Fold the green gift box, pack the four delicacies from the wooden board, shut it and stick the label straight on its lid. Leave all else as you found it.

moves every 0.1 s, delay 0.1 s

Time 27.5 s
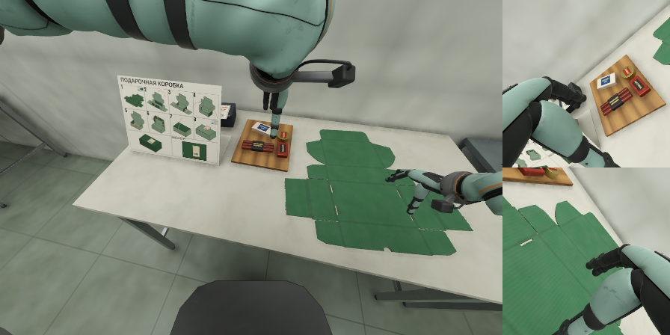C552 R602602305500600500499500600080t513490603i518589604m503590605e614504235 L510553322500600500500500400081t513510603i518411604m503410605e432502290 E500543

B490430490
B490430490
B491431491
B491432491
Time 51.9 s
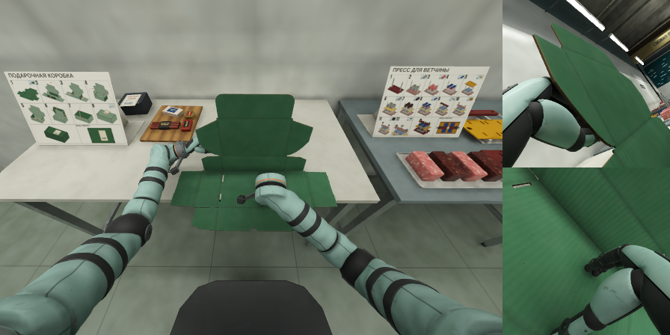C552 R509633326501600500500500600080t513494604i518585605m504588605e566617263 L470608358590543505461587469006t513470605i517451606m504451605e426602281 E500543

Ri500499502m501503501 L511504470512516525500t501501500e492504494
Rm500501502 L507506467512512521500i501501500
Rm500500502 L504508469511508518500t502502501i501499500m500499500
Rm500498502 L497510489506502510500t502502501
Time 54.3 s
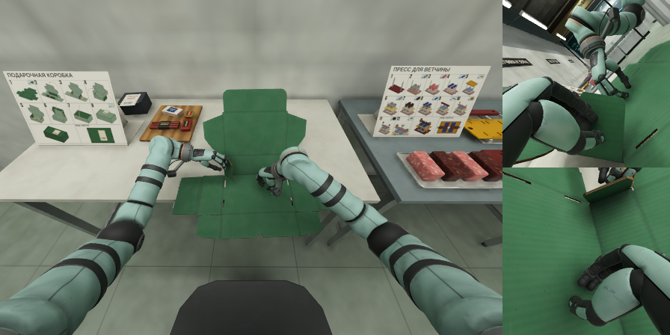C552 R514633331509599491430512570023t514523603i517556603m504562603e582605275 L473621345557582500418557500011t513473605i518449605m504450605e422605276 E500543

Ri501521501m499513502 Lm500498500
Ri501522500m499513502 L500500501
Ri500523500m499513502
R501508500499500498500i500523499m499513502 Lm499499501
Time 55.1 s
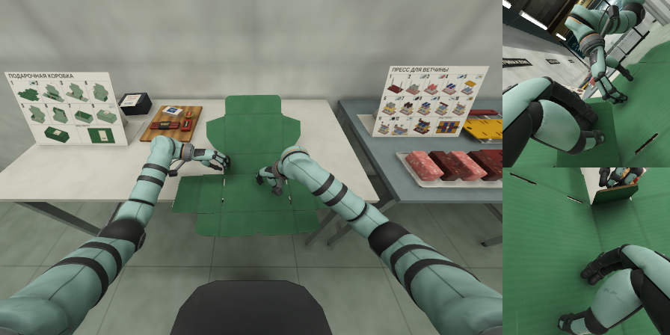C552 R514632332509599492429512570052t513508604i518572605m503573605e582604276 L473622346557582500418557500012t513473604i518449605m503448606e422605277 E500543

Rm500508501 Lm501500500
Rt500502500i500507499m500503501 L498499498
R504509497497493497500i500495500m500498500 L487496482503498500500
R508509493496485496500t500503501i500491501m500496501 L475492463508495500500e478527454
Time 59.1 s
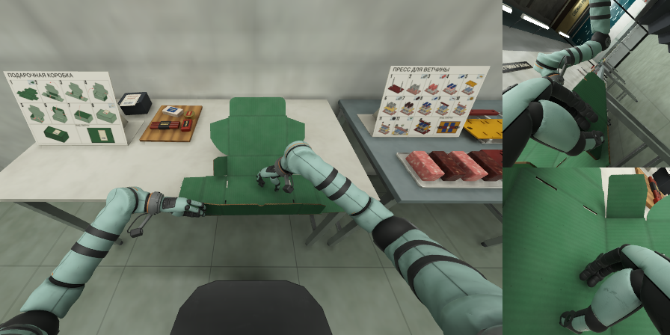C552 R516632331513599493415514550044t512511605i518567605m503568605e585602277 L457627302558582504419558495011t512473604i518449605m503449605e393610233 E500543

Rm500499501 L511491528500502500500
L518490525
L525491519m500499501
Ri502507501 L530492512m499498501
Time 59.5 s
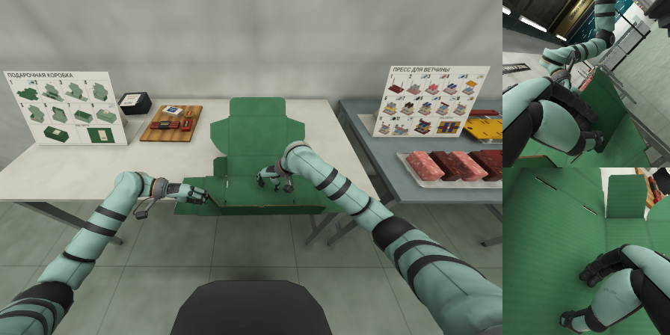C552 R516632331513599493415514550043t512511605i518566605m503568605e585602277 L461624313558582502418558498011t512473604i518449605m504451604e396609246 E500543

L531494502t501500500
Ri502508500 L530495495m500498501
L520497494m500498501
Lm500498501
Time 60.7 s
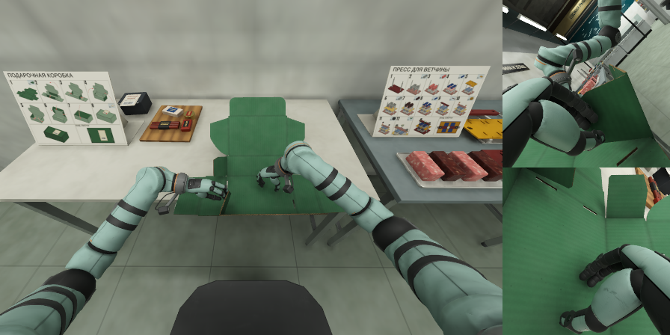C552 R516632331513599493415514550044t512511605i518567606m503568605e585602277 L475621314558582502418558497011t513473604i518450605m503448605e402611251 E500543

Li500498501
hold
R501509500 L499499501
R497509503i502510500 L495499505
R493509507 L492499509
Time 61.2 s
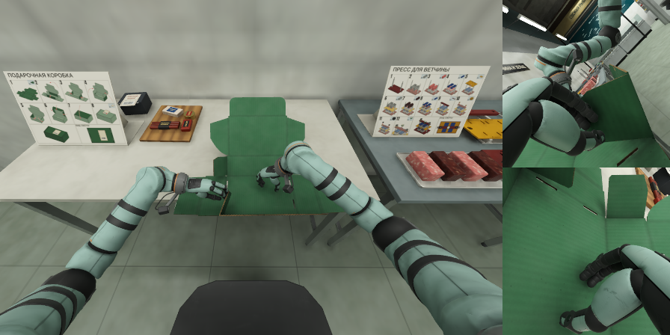C552 R516632331513599493415515550043t512511605i518566605m503567605e584601278 L475621314558582502418558497012t513473604i518449606m503448606e402611251 E500543

R491509509 L490500511
R491508510i500516501m499505501 L490500511i500501499
R491508510i500519501m499507502 L490500510
R492507508i500521501m499509502 L492499508
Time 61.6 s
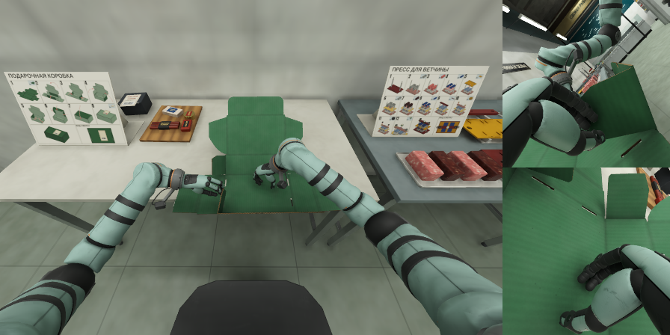C552 R512632335514599492414516549037t512511605i519560604m504561604e580600281 L471621319558582502418558498012t513473604i518448606m503448605e401610254 E500543

R496507505i499522501m499510502 L496499505
Ri499523500m500510502
R501508500i499524500m500510502
Ri499525499m500510502 L500500500i500499501
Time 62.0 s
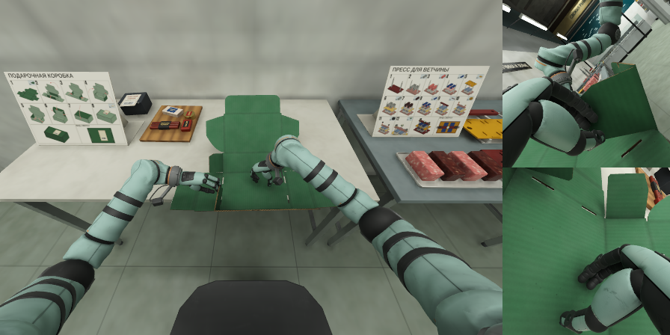C552 R510632337514599492414516549039t512511605i518562605m503564605e577599283 L469621321558582502418558497012t513473604i518449605m503448605e400609255 E500543

Ri499525498m500510501
Ri499525498m500509501
Ri499525497 L498501501
hold
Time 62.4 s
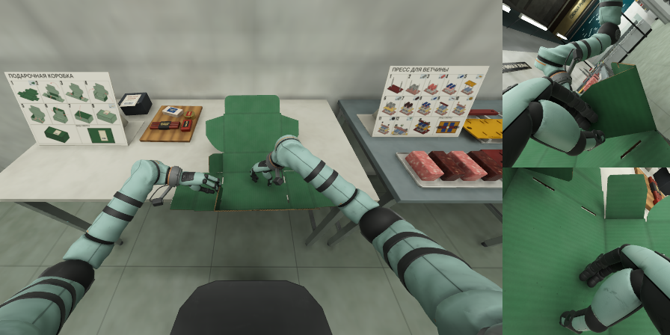C552 R510632337513599493414515549043t512511605i518566605m503568605e577600283 L469621321557582502418558497012t513473604i518449606m503448605e400609255 E500543

hold
Lm500501500
Rm500505501
L499500501
Ri500518498m500504501 L483501492507498499500i500500499
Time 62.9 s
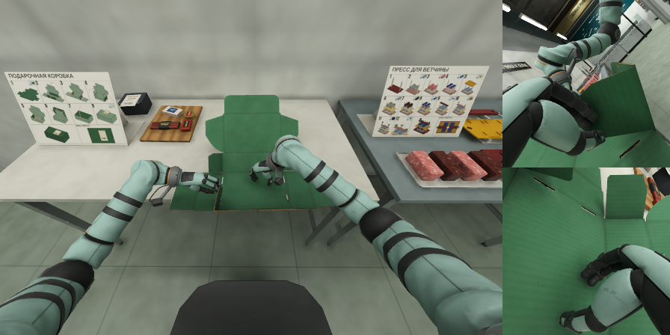C552 R510632337513599493414515549046t512511605i517571605m503570605e577600283 L468622321557582502418558497012t513473604i518449606m503449606e400609255 E500543

L460503478517496497500e487510452
Ri500517498m500504501 L449507470525494496500e492514435
Rm500503502 L448513469530493496500e504515431
Ri500516499m500503501 L454521472531492495500i500500501
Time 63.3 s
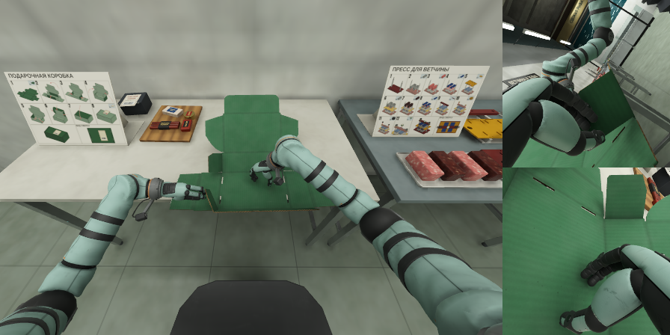C552 R510632337513599493414515549046t512511605i518571605m503570605e578600283 L455623313559577524420560506011t513473604i518449605m503449605e396612238 E500543

Rm500502501 L461529475530492495500
Ri500514499 L473536484522494497500
L486542494
Ri501513499 L494536506
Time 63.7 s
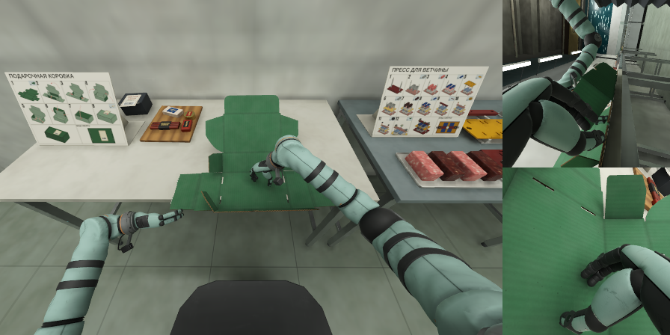C552 R510632337513599493414514550047t512511605i517571605m503570606e578600283 L438634304559555559422559523011t513473604i518449606m503449605e405618216 E500543

Ri501512499m500501501 L497523517500500500500
L498511522
Ri501511500 L500503523
R501510500498500497500m500501501 L502491516
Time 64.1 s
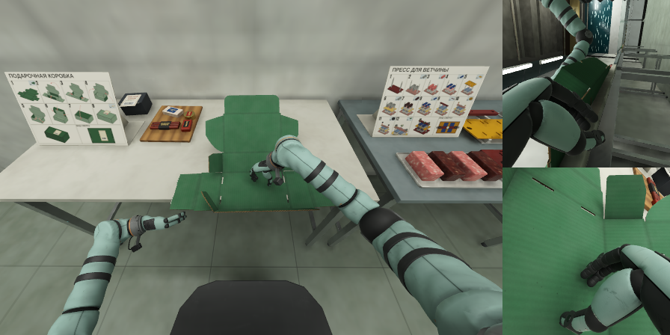C552 R510632337513599493414514550046t512511605i518570605m504569606e578600283 L436645309560553560423559524011t513473604i518449606m503449605e408620223 E500543

Ri501511500 L505478507
Ri501511499m500502500 L510473505498500501500m500499500
L515474507496501501500
Ri501510499 L519476509494501500500
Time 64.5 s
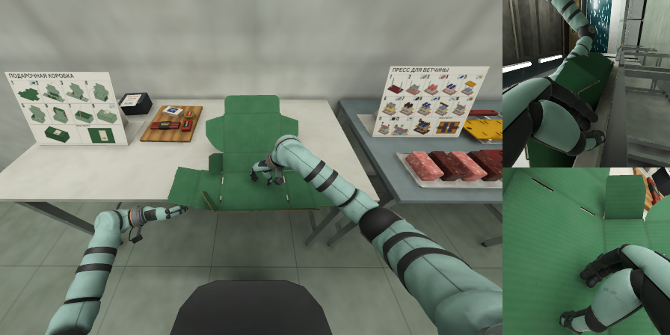C552 R510632337513599493414515550045t512511605i518569606m504568606e578600283 L439638314559555559422558523011t513473604i518449606m503450605e407619226 E500543

Rm500502500 L521478509493502501500m500499500
Ri501509500 L523480510489503502500
L525482512486504502500
L526484513484504502500
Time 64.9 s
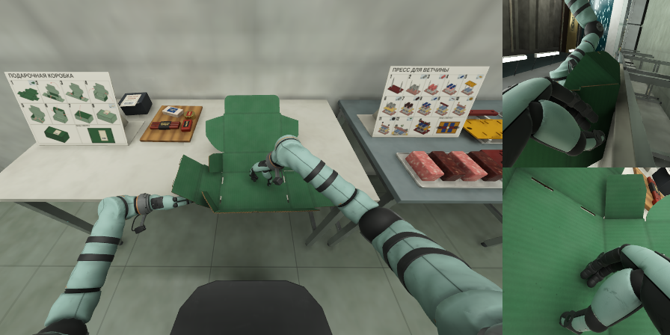C552 R510632337513599493414515550045t512511605i518569605m504568605e578600283 L448629317560563550422559519011t513473604i518449606m503449605e404618231 E500543

Ri501508501 L526486513483504503500
L526487513482505503500m500498500
L527489513481506503500
Ri501508501 L529493512481505503500e505489537
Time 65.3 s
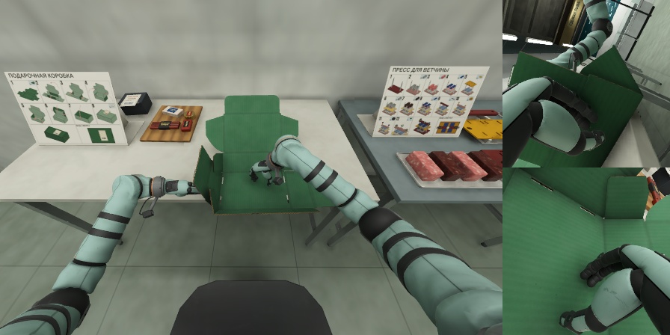C552 R510632337513599493414515550045t512511605i518569605m504568605e577600283 L459624322560575528420560509011t513473604i518449606m503449605e401613245 E500543

L530496510483504503500e510492533
L522498506488503502500
Lm500496502
R503510498i501508500m499500500 Li500499500m500495502
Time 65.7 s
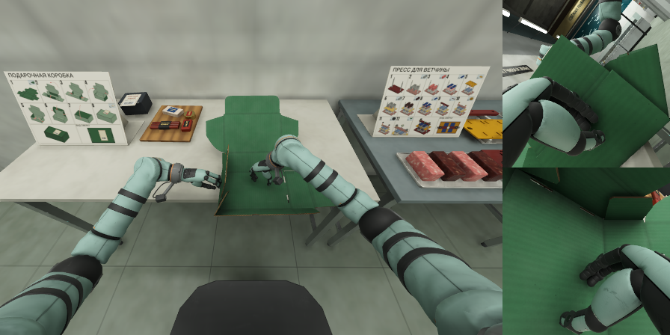C552 R510632337513599493414515550045t512511605i518568606m504569605e578600282 L470622325558581505418558500010t513473604i518450605m504452604e403609258 E500543

Rm500499500 Lm500494503
L502500500
Ri501508500 L511502501499500500500m499493502
Rm500498500 L523505503498501501500t500501500i500498500m499492502
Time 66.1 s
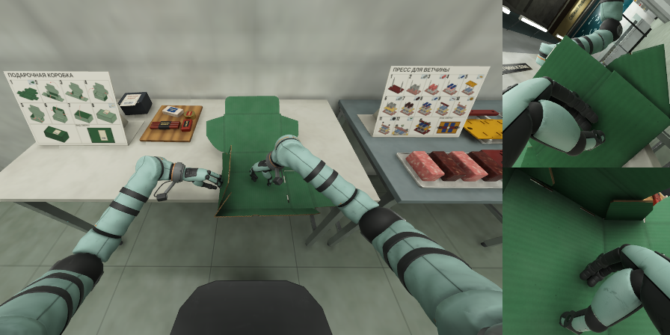C552 R510632337513599493415515550045t512511605i518568606m503569605e578600282 L471622325558581504419558499010t513473604i518450605m504451605e404609258 E500543

L522504503498501501500i500496500m499491502
L511502501t500501500i500493501
L488501493t500503500i500489502m499486503
L464500484t500502501i501488503m499486504
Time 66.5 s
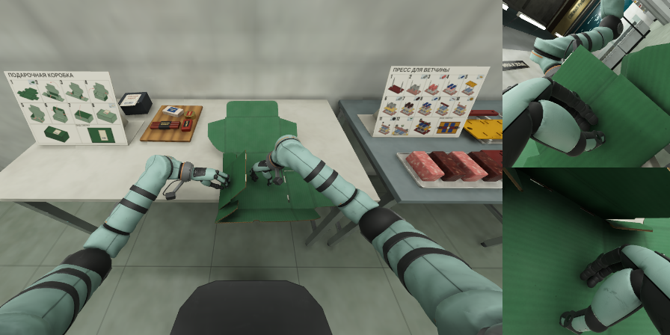C552 R510632337513599493415515550044t512511605i517568605m503567605e578600282 L476623325557582501418557498011t513474604i517451604m503449604e407609261 E500543

L450498475500500501500t500505500i500492501m500487502
L449495469499499504500t500502500i500499500m500493501
Ri501507501 L461489460496498510500t500506500i500497500m501492500
L477482451493497516500t500502500i500501500m501502499
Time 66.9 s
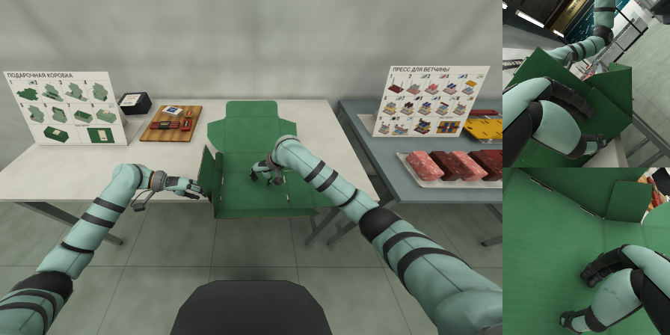C552 R510632337513599493414515550044t512511605i518568605m503567605e578600282 L456622314553585501415553496027t513478604i518441606m503434607e394606249 E500543

Ri501507501m500501500 L496477453491495521500t500507500i500495500m501501499e466469478
L514474462490492524500t500502500i500499500m500506499e474466501
L533475481491490524500t500507500i500494500m500499499e488467535
Ri502506500 L549477500492489523500t500501500i500499500m500502499e509472569
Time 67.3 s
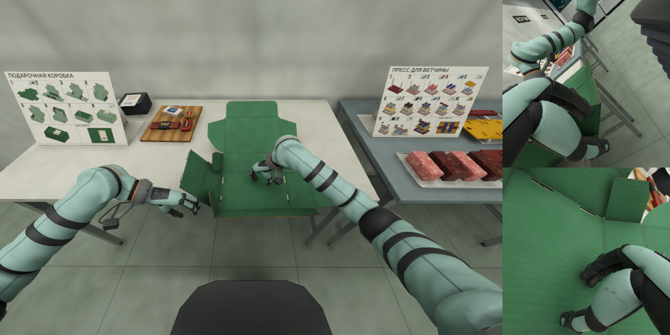C552 R510632337513599493415515550044t512511605i517568606m503568605e578600283 L456613296523597493404522481033t513483604i518438606m504437606e379593241 E500543

L551486519495489520500t500506500i500495500m500496500e528481579
L544499534499489517500t500504500e539490569
L535509544503491513500e542499551
L528516548505493510500e541505536
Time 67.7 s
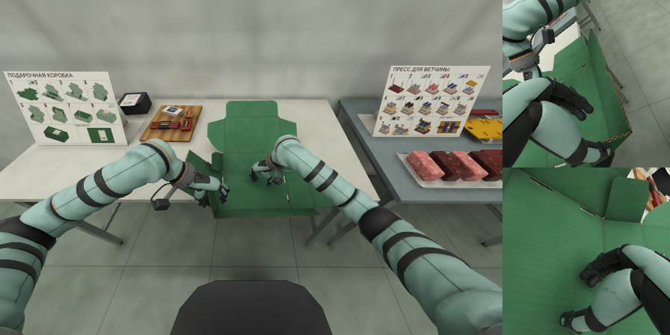C552 R510632337513599493414515550044t512511605i518568605m504567605e577600282 L474610306496599488407492465042t513488605i518434606m504433606e389585271 E500543

Ri501506501 L521523545505495507500
L515529538504497505500
L509534530502499504500
L505536524501500503500
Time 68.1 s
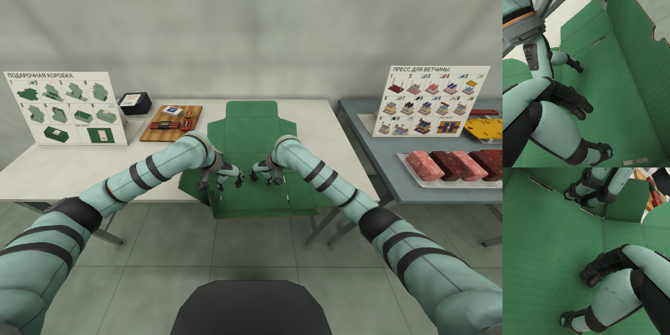C552 R510632337513599493415515550044t512511605i518568605m503568605e577600282 L482621324486599492411484458043t512489605i518433606m504433606e404588282 E500543

L502529515
Ri501505501 L501520506
L500514501
L499512500
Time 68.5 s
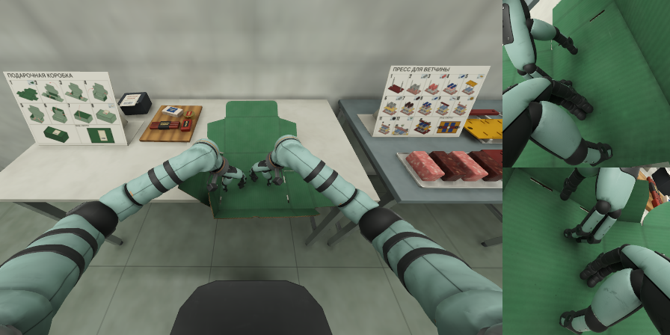C552 R510632337513599493415515550044t512511605i518568605m503568605e577600282 L483632330485599493411483458043t512489605i518434606m504433605e410593282 E500543

L498512500i500498500
L498512500499500502500i500497500m500497500
Ri501503501 Li500496500
L497511499i500495501m500495501
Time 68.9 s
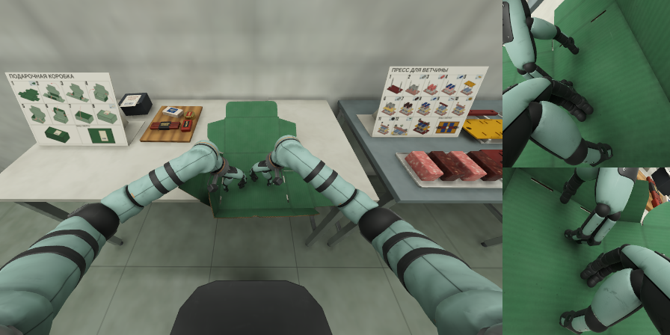C552 R510632338513599493415514550045t512511605i517569605m503568605e577600283 L484633331486599494411485458041t512489605i518436604m504436604e410594283 E500543

Rt500498500i502504501m500502500 Li500494502
R509497502498500498500t500494500i502510500m500506500 Li500493502m500494502
R518479505498502499500t500499500i502506500m500501500
R525471505497511505500t500495500i500506499m500505500 Li500492502m500493502
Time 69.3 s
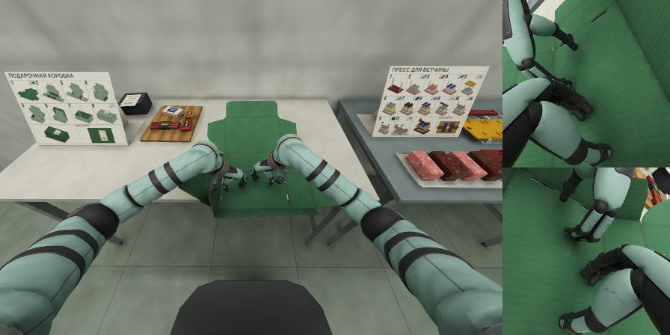C552 R512630337513599492415515550053t512508605i519575606m503571605e578599283 L484632330487599494411485458041t512489605i518436604m504435604e411594282 E500543

R531477501496522512500t500497500i499499500m500503500
R532487497495528516500t500491500i499504500m500508500 Li500490501m499492501
R531494496495529517500t500496500i499499500m500502500
R530497496495530518500t500494500i499504500m500506500e521517465 Li500489501m499493501
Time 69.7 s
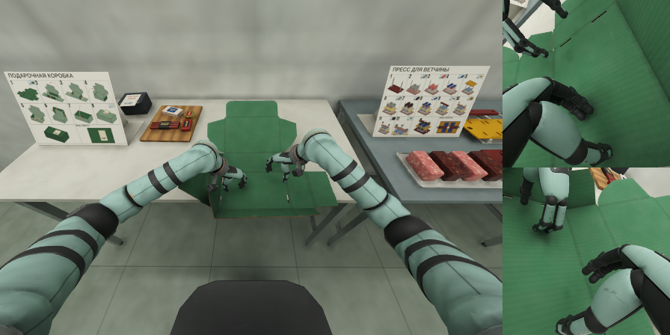C552 R524622337490598485434505575062t512502605i518578606m503577605e590599277 L484632330487599494411485458042t512489605i518435605m503433605e410594282 E500543

R529497495495530518500t500495500i500504500m500503500e517518463
R529498495495529518500t500493500i500507500m500508500e514516462 Li500488501
R529498496495529518500i500505500m500503500e511515462
R534500501492525521500t501495499i500505499m500507500e509511467 Li500487500
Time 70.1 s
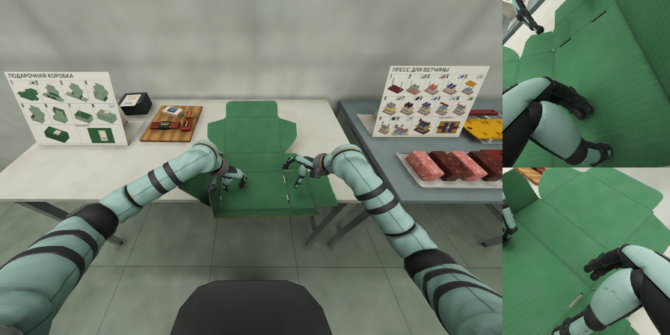C552 R535621335461592489468498595073t512496605i518583606m503581605e599606261 L484632330487599494411486458043t512489605i518435605m503432605e410594282 E500543

R539504508490518525500t501495499i500504499m500507500e508507475 Lm500494502
R544508517488510528500e507501488 Li500486500
R547511524488503530500e502496505
R536514531491501525500 Li500486500
